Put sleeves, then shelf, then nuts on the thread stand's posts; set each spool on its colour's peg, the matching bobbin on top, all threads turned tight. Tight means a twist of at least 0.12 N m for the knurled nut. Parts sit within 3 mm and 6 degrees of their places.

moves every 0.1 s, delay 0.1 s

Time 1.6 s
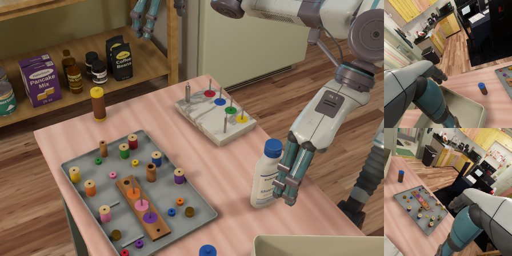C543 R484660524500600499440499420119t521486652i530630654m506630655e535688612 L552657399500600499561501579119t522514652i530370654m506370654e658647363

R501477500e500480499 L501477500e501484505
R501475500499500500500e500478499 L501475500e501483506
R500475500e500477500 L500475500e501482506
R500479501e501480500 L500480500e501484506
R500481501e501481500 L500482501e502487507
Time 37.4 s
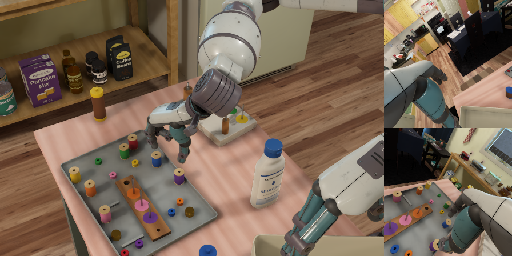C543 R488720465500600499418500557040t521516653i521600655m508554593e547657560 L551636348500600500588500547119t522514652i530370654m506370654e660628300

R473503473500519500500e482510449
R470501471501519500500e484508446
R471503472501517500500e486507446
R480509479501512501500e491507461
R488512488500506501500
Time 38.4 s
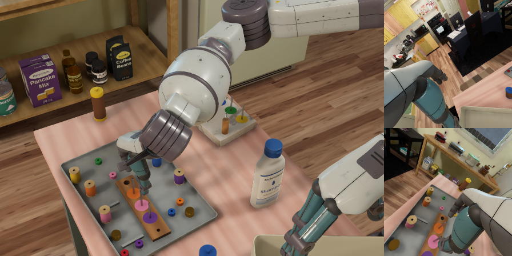C543 R470725448500600499447501585040t521516653i521600655m508554593e537663527 L551636349500600500588500547119t522514652i530370654m506370654e660629300

hold
R500506500
R500512500
R501520500501500499500
R500522500
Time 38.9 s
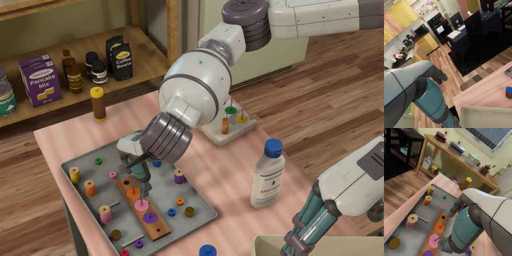C543 R470727448501600500447501584040t521516653i521600655m508554593e537664527 L551636348500600500588500547119t522514652i530370654m506370654e660629300

R499518500
R499511500
hold
hold
R501500500
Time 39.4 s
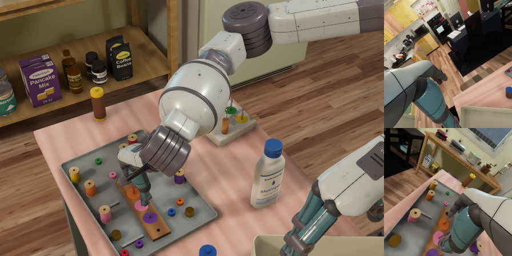C543 R470735448501600500447500585040t521516653i521600655m508554593e538668526 L550636348500600500588500547119t522514652i530370654m506370654e660629300

hold
hold
hold
Rt500505500i500496500
Rt500509500i500493500
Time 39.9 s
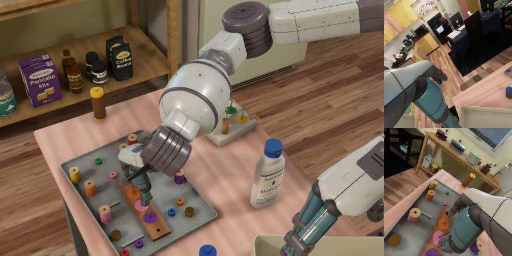C543 R470735448501600500447500585040t521516653i521599655m508554593e538668526 L550636348500600500588500547119t522514652i530370654m506370654e660629300

Rt500506500i500490500
Rt500504500i500494500
Rt500503500i500495500
Rt500499500
Rt501502499i501494499m500500499
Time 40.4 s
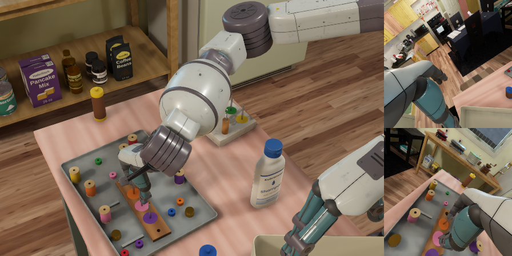C543 R471735448501600500447500585028t521523654i522591655m508554593e538668526 L551636348500600500588500547119t522514652i530370654m506370654e660629300

Rt501506499i501491498m500500496
R500498500t501509499i501491498
R500494500t500510499m500500496
R500485501m500500496
R501475502i501492499m500500496e498486505
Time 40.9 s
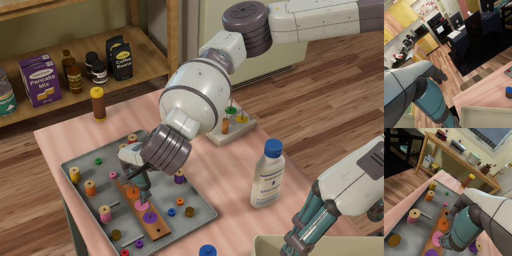C543 R471733448501600500447500584027t521523653i522588655m508554588e538668526 L550636348500600500588500547119t522514652i530370654m506370654e660629300

R506469511t501509499m500500496
R514470527500499500500
R521479541500498499500m500500496
R524484548500498499500e513490553
R525487550500498499500m500500497e516488554
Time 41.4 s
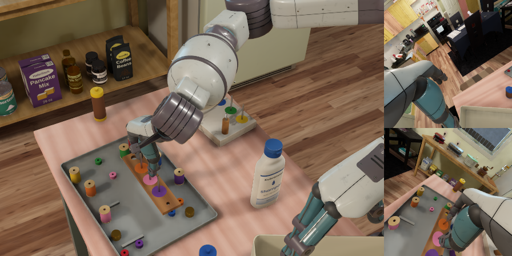C543 R477720460501600500445500583027t521524653i522589655m508554582e540662538 L551637348500600500588500547119t522514652i530370654m506370654e660629300

R526489550500498499500m500501498e520488554
R526489549500498499500e523487553
R526489549500498499500e525485551
R527490550500498499500
R526489550500498499500
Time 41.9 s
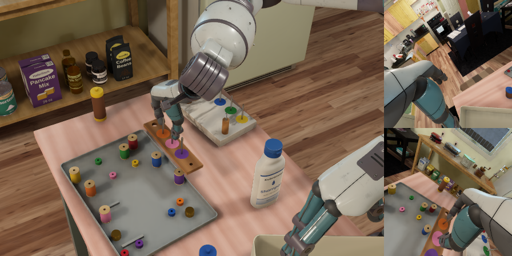C543 R491714489501600500441500581028t521524653i522589655m508555579e553653572 L551637348500600500588500547119t522514652i530370654m506370654e660629300

R526489550500498499500
R526490550500498499500
R526489550500498499500
R525488549
R524490546500499499500
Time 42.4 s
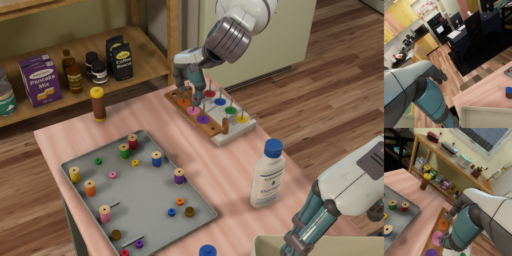C543 R503709512501600500439501579028t521524653i522589655m508555579e568645592 L550636348500600500588500547119t522514652i530370654m506370654e660629300

R522492541500498499500
R516497530
R508505516
R502508505
hold
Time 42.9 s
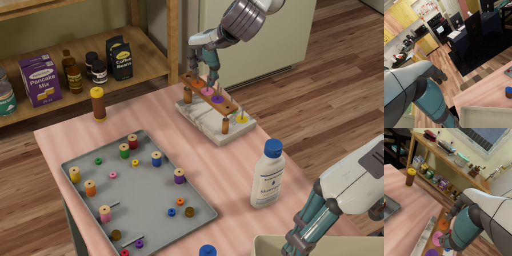C543 R511708528502600500437501578028t521524653i522589655m508555579e585636606 L551636348500600500588500547119t522514652i530370654m506370654e660629300

hold
hold
hold
hold
R500503501
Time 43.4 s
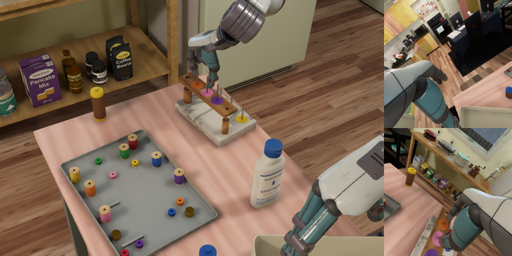C543 R511708528502600500437501578028t521524653i522589655m508555579e585636606 L551636348500600500588500547119t522514652i530370654m506370654e660628300

R499505502
R499506502
R500507501
R501508500500501500500
R500508500
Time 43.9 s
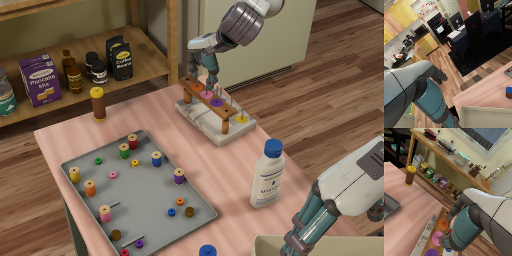C543 R511711529502600500437501578028t521524653i522589655m508555579e585636606 L550636348500600500588500547119t522514652i530370654m506370654e660629300

R500508500
R500509500
R500508500
R500507500
R500504500
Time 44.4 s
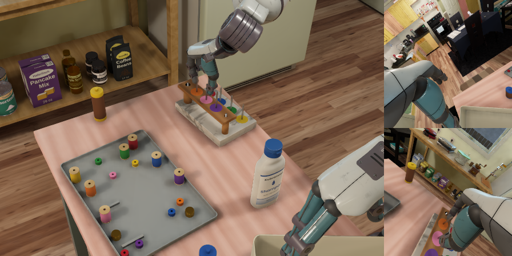C543 R511716529502600500438501578028t521524653i522589655m508555579e584637605 L550636348500600500588500547119t522514652i530370654m506370654e660628300

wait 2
Rt500504499i500496499
Rt499500500i500499500
Rt500499500i500501500
hold
Rt500499500i500501500
Ri500501500
Rt500495500i499505500m500500501
Ri499507500m500499506
Ri500505500m500498509
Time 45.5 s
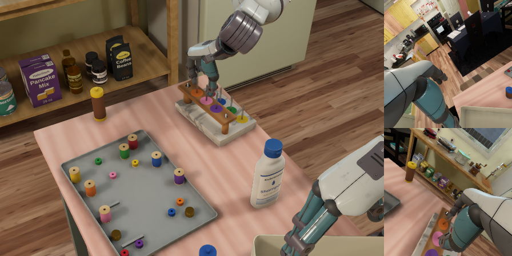C543 R511716529502600500438501578034t521519653i521593655m508555580e584638605 L551636348500600500588500547119t522514652i530370654m506370654e660629300

Rt501500500m500499509
Rt500501500m500500507
Rm500501504
R500496500t500501500
R500489500m500501501
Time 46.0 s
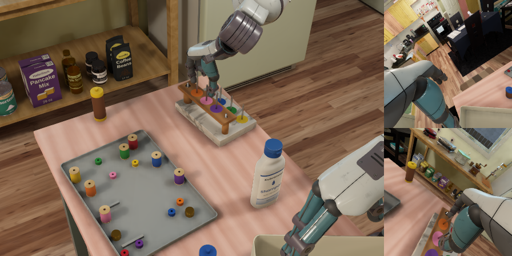C543 R511716529502600500438501578037t521518653i522597655m508554592e584638605 L551636348500600500588500547119t522514652i530370654m506370654e660629300

R500477497500498500500m500500501
R499465491500495500500
R498469479500491500500
R497487465500486500500
R496505457501482500500
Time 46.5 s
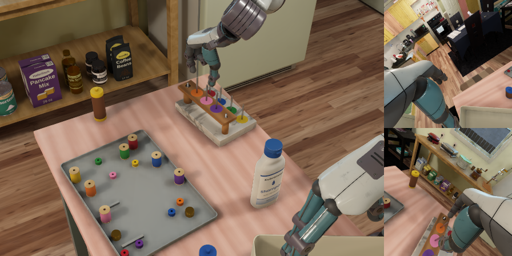C543 R511704525502600500433501574036t521519653i522597655m508554593e584636605 L551636348500600500588500547119t522514652i530370654m506370654e660628300

R494512457501481500500e480510485
R495514460500481500500
R496512462499481501500
R498514464499481500500
R497513465500482500500
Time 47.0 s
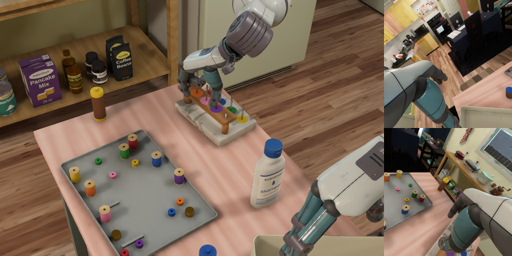C543 R509709503501600501412501548036t521519653i522597655m508554593e574642598 L550637348500600500588500547119t522514652i530370654m506370654e660628300

R496513465500482500500
R495513465499481500500
R496512466499481501500
R497511466500481501500
R497512467500481500500e489506488
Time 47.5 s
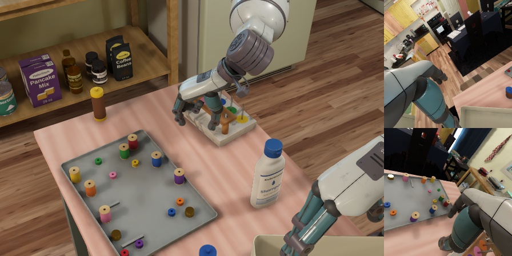C543 R507716483501600502401500512036t521519653i522597655m508554593e566649589 L550636348500600500588500547119t522514652i530370654m506370654e660628300

R497512466499481500500e489505487
R496512466499482500500
R496512465499482500500
R496513464499481500500
R497513463499481500500
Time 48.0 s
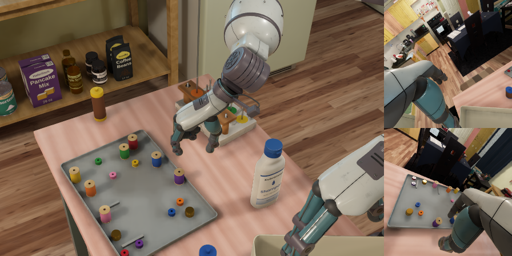C543 R505722465500600502402501479036t521519653i522597655m508554593e560653581 L551636348500600500588500547119t522514652i530370654m506370654e660628300

R496514462500481500500
R496514461500481500500e485509478
R496517460499482501500e485509477
R495521461499482501500
R497524471499486500500
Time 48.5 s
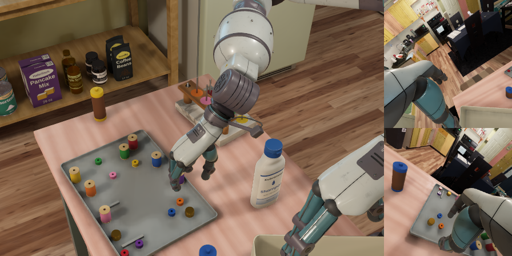C543 R504730444499600502415500447036t521519653i522597655m508554593e552659569 L551636348500600500588500547119t522514652i530370654m506370654e660629300

R498522485499492500500
R500516497499497500500
R500508501
hold
R500500500500500500500
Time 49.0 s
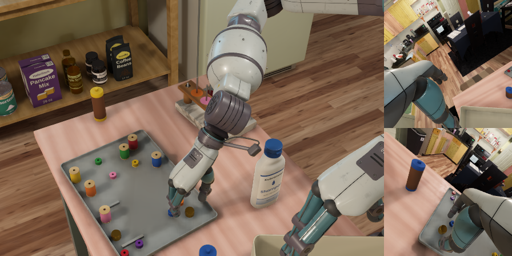C543 R503738439498600502421500438036t521519653i522597655m508554593e551662566 L551636348500600500588500547119t522514652i530370654m506370654e660629300

hold
R500501500t500503500i500496500
R500502501t500507500i500493500
R500503501t500510500
R500503501t500504500i500494500
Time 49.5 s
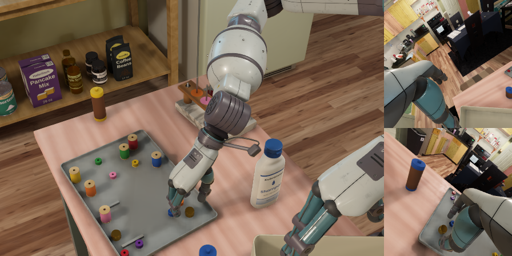C543 R503738439499600502422500438030t521523653i522592655m508554593e551662566 L551636348500600500588500547119t522514652i530370654m506370654e660629300

R500505500499500499500t500503500i501494500
R500509500t500503500
R500511500t500500499
R500511500499500499500t500504499i500495499m500500499
R500507500t500502500i499500500m500501500
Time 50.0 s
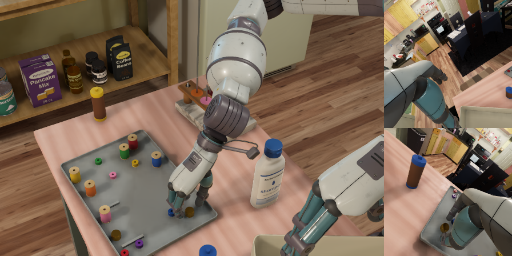C543 R503742439500600501422500438021t521528653i523586655m508554593e552663566 L551636348500600500588500547119t522514652i530370654m506370654e660629300

Ri500501500m500500501
Rm500500501
Ri500502500
hold
R500501500t500503500i500497500
Rt500507500i501493500
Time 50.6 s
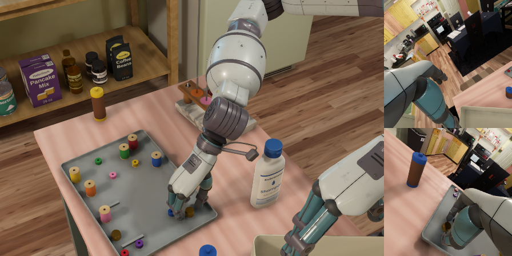C543 R503743439500600500422500438018t521531653i523585655m509554593e552664566 L551636348500600500588500547119t522514652i530370654m506370654e660629300

Rt500510500i501490500
Rt500501500i500498500
Rt500505499i500495499m500500498
Rt501509498i501492498m500499496
R500499500t501511497i502490497
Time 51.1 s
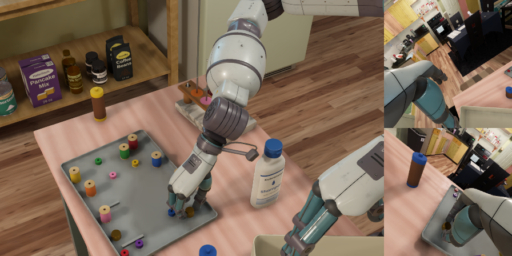C543 R503743439500600500422500438007t522538653i523578655m509554591e552664566 L551636348500600500588500547119t522514652i530370654m506370654e660629300

R500494500m500500496
R500482500i501490498m500500496
R500467501t501509498i501491498m500500496e498483504
R502457508500496500500m500500496
R507456519500490500500
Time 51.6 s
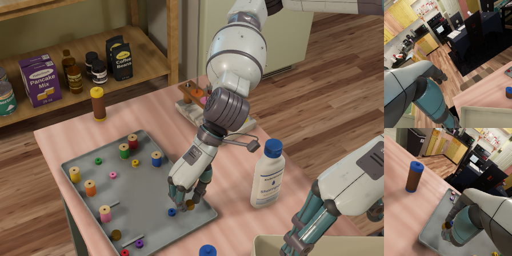C543 R503731440500600500423500437006t521539653i524577655m509554585e552658569 L550636348500600500588500547119t522514652i530370654m506370654e660628300

R513466532501485499500m500500496
R516478543500482499500
R517488548500480499500m500500497
R517493547500480500500m500501497
R517493544500480500500
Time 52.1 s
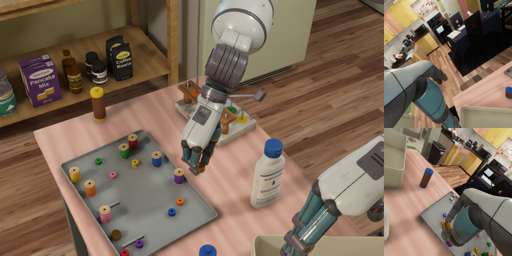C543 R510721458500600501443500418006t521539653i524577655m509554581e562649585 L551636349500600500588500547119t522514652i530370654m506370654e660629300

R517494543500481499500
R516494544500481499500
R516495544500480499500
R517495546500480499500
R518495548501481499500
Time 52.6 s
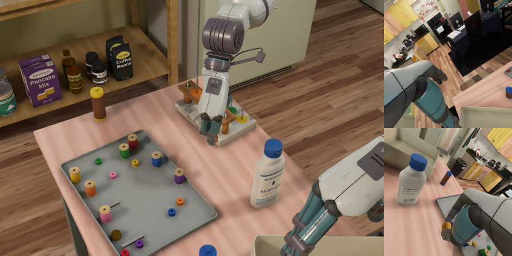C543 R518717481498600500475499403006t521539653i524577655m509555579e579640601 L551636348500600500588500547119t522514652i530370654m506370654e660629300

R518494549501481499500
R518493550500482499500
R515498542500486498500
R510506526501492498500
R504510512501496499500
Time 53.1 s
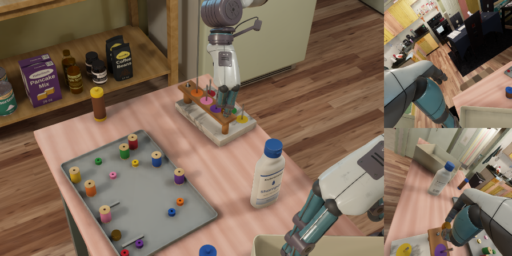C543 R527716505499600499505499400006t521539653i524577655m509555579e595631612 L551636349500600500588500547119t522514652i530370654m506370654e660629300

hold
hold
hold
hold
hold
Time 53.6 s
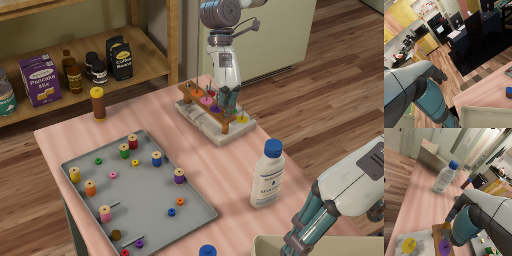C543 R527717506499600500506500400006t521539653i524577655m509555579e595631612 L550636348500600500588500547119t522514652i530370654m506370654e660629300

hold
R501501501
hold
hold
R500499500
hold
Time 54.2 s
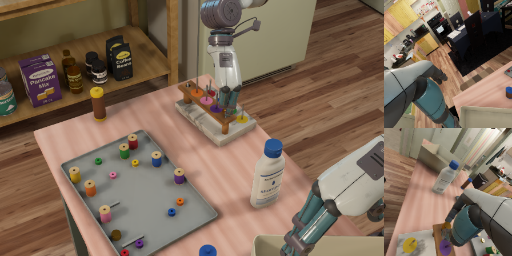C543 R528717506499600500506500400006t521539653i524577655m509555579e595631612 L551636348500600500588500547119t522514652i530370654m506370654e660629300

hold
R500502501499500499500
R499504501
R499506501499500499500
R500506501498500500500
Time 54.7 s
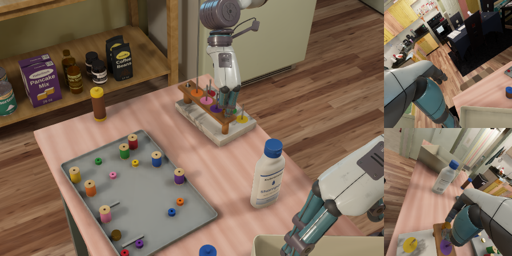C543 R527719507500600499506499400006t521539653i524577655m509555579e595631612 L551636348500600500588500547119t522514652i530370654m506370654e660629300

R500506501498500500500
R500506501
R500506500
R500505500
R500500500
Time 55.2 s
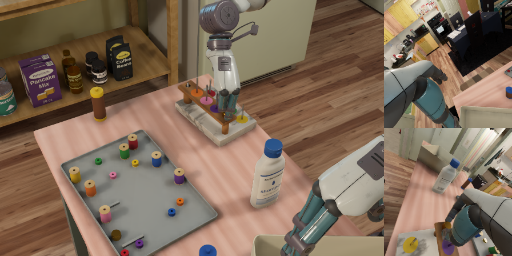C543 R527721507500600497506497400006t521540653i524577655m509555579e595631612 L551636348500600500588500547119t522514652i530370654m506370654e660628300

R500499501
Rt502508498m500501500
hold
hold
hold
R500500501500512499500
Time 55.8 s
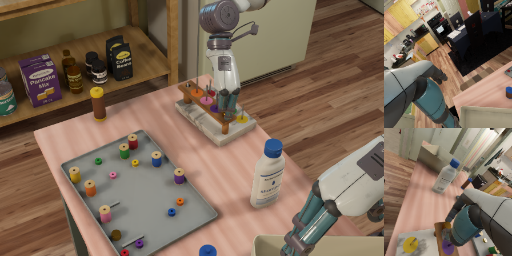C543 R527721507500600497506497400006t522540653i524577655m509556579e595631612 L551636348500600500588500547119t522514652i530370654m506370654e660629300

R500500501500524499500
R501500501500529500500
R501500501499529500500
R500500500499527500500
R500500500499526500500
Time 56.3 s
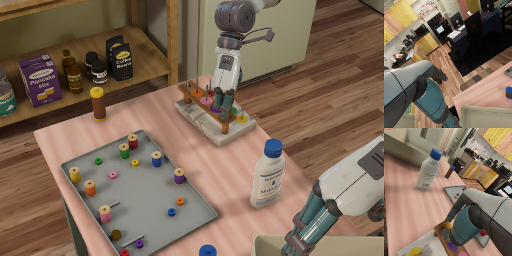C543 R527721507501600497460497408006t522540653i524578655m509556579e602626615 L551636348500600500588500547119t522514652i530370654m506370654e660629300

R500500500500518500500
R500499500500508501500
R500500500500502501500
hold
hold
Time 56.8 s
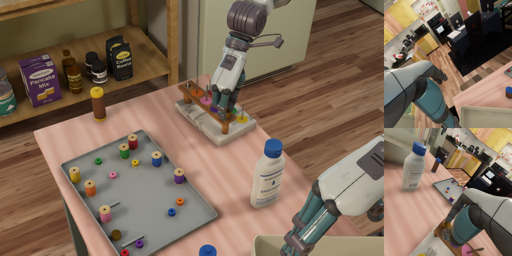C543 R528721507500600496445497416007t522540653i524577655m509556579e604624616 L551636348500600500588500547119t522514652i530370654m506370654e660629300

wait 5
Rt501505499i500493498
Rt500501500i500498500
Rt500499500i500501500
hold
Rt500499500i500501500
Ri500501500
Rt501496500i500504500
Rt500494500i499506500m500499505
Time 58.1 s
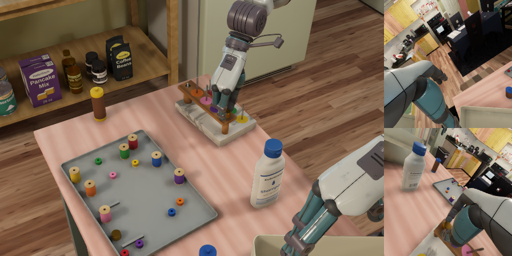C543 R527721507500600496446497416010t522537653i524579655m509556579e604624616 L551636348500600500588500547119t522514652i530370654m506370654e660629300

Rt500494500m500500507
Rm500500507
Rm500500504
Rt500499500m500500503
R505501501m500500503
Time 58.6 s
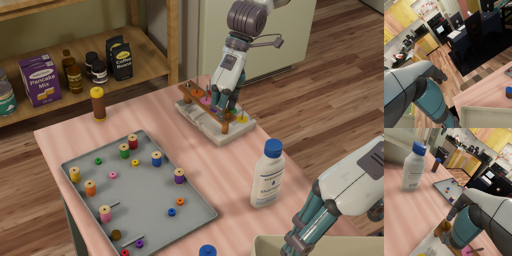C543 R527721507500600496446497416019t522531653i523585655m509555587e604624616 L551636348500600500588500547119t522514652i530370654m506370654e660629300

R521501508
R530501512m500500503e524487508
R519500508
R502501502i500494499m500500502
R493501498500500499500i500497499m500500502
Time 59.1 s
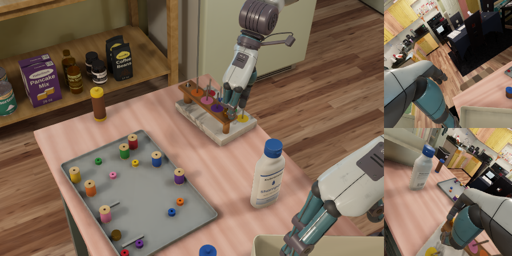C543 R536721510500600496446497416020t522531653i523587655m509555591e610621618 L551636348500600500588500547119t522514652i530370654m506370654e660628300

R491501496
R492500496m500499501
R493500498
R494500500
R494500501i499499500
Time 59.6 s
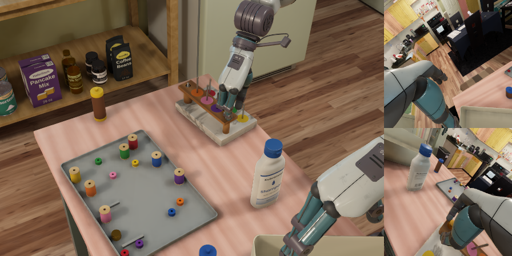C543 R532722508501600497446498416019t522530653i523585654m509554593e607623617 L550637348500600500588500547119t522514652i530370654m506370654e660628300

R493500502
R493500503
R493500503
R493500503
R492500501
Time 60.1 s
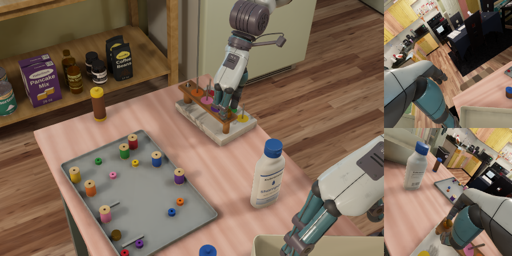C543 R529722509501600497446498416019t522530653i522585655m509554593e606624617 L550637348500600500588500547119t522514652i530370654m506370654e660628300

R495500497
R508500488i500501500
R520500486
R525499501
R520499516
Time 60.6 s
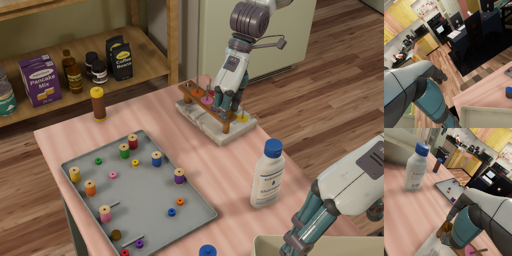C543 R532722506501600497446498416019t522530653i523586655m509554592e606623617 L550637348500600500588500547119t522514652i530370654m506370654e660628300

R508499515
R497501505
R492501497
R491501495
R492501496
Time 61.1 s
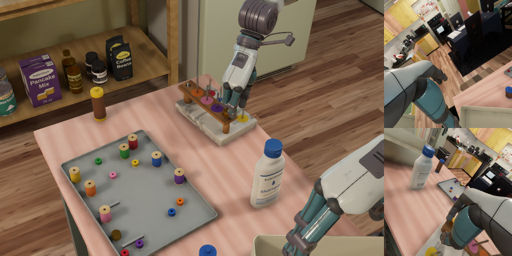C543 R534721509501600496446497416018t522530653i523585655m509554592e608621618 L551636348500600500588500547119t522514652i530370654m506370654e660628300

R493500498i499501500
R493500500
R493500501
R493500502
R493500502
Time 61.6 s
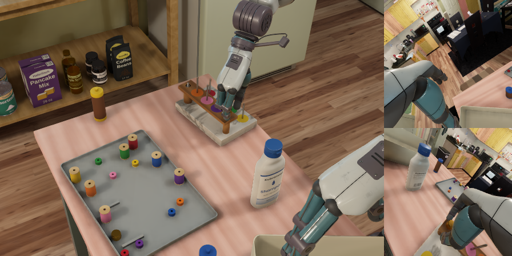C543 R531722508501600496446497416019t522530653i523586655m509554592e606623617 L551636348500600500588500547119t522514652i530370654m506370654e660628300

R494500503
R494500503
R492500501
R491500499
R494500498
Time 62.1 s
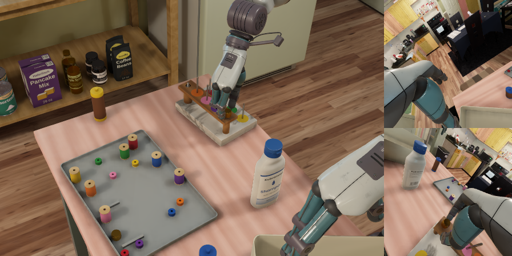C543 R527722509501600496445497416019t522530653i522586655m509554592e604624616 L551636348500600500588500547119t522514652i530370654m506370654e660628300

R498500499
hold
hold
hold
R513500492
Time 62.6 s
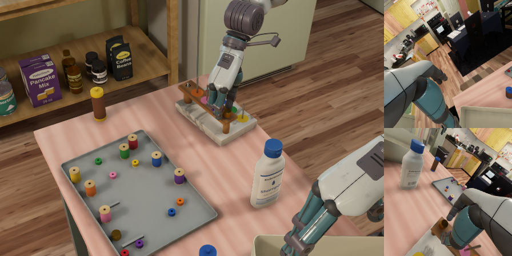C543 R526722509501600496445497416019t522530653i522586655m509554592e604624616 L551636348500600500588500547119t522514652i530370654m506370654e660628300

R525500487
R529500500e517492506
R523499516
R510499516
R499500506
